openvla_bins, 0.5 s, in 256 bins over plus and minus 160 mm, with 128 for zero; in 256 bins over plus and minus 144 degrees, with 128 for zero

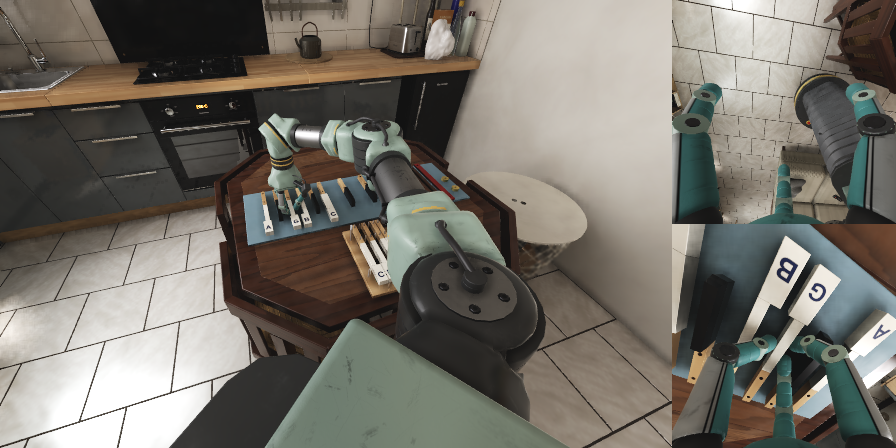R -145 -52 817, 0 73 68, -95 21 -22, 17, tips 0 -18 147, 12 8 147, -14 8 146. L -490 101 205, 0 73 68, 56 -57 61, 142, tips 0 82 147, 71 -41 147, -71 -41 147. Base. Head -56 43. Camera 1296, 0 -73 -68

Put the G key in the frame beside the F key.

128 128 128 128 128 128 0 128 136 125 121 123 122 137 122 123 128 128 128 128 128 128 255 128 128 128 128 128 128 128 128 128 128 128 128 128 128
